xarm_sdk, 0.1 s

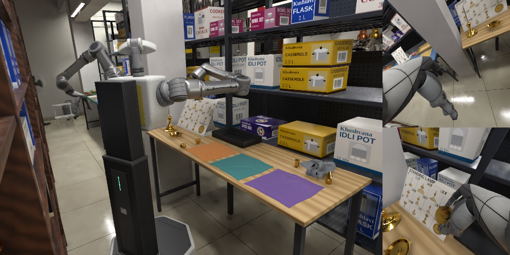R 599 -38 302, 6 42 -91, 99 -15 0, 33, tips 13 17 134, 17 84 135, 7 48 68, -11 47 60. L 100 652 269, 0 0 -100, -100 0 0, 104, tips 9 10 133, 25 -112 135, 7 -113 135, -11 -113 131. Base. Camera -915 -985 597, 79 54 -28, 55 -83 -6
right.set_servo_cartesian([599.1, -38.4, 301.9, -179.9, -25.0, 81.2])
right.set_gripper_position(268)
right.move_thumb(13.1, 17.1, 133.6)
right.move_index(16.6, 83.6, 135.2)
right.move_middle(6.9, 48.5, 68.0)
right.move_ring(-10.7, 46.7, 60.3)
left.set_servo_cartesian([100.0, 651.9, 269.4, 179.9, -0.1, -90.0])
left.set_gripper_position(850)
left.move_thumb(8.8, 9.9, 133.1)
left.move_index(24.9, -112.5, 134.8)
left.move_middle(6.5, -112.5, 135.3)
left.move_ring(-11.3, -113.2, 131.3)
base.move(0.0, 0.0, 0.0)

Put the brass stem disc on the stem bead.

right.set_servo_cartesian([601.7, -0.1, 305.1, -180.4, -25.0, 84.1])
right.set_gripper_position(144)
right.move_thumb(11.1, 34.2, 130.6)
right.move_index(17.7, 66.6, 132.3)
right.move_middle(6.9, 48.0, 68.4)
right.move_ring(-10.7, 46.8, 60.3)
left.set_servo_cartesian([99.9, 651.9, 269.5, 179.9, -0.1, -90.0])
base.move(0.1, 0.0, 0.0)
